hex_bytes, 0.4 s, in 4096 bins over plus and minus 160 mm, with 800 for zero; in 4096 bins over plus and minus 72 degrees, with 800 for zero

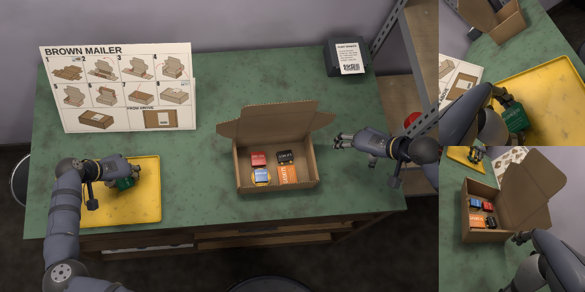R 389 1143 412, -7 100 5, -82 -9 56, 96, tips 15 -12 123, 24 105 124, 7 106 125, -10 40 66, -21 39 60. L -284 1247 365, -1 100 0, -90 -1 -43, 46, tips 15 -15 124, 24 -76 126, 6 -77 125, -10 -40 66, -22 -39 59. Base. Camera 1266, 0 93 36, 100 0 0

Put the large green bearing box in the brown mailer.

8008008008008008000118008008008008008008008008008008008008008008007FB80268A800800800B3180A7777EC7F484B7F68018447EA8017FC7C180E7F37C2800800800
